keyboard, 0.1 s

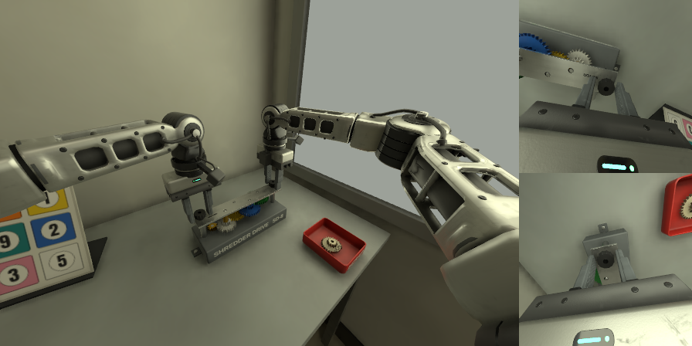R 44 291 483, 0 100 0, 62 0 -79, 36. L -148 291 335, 0 100 0, -78 0 -63, 36. Base. Camera 413, 0 47 88, 100 0 0

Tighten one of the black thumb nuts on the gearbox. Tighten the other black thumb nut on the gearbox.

R> q13 L> q13
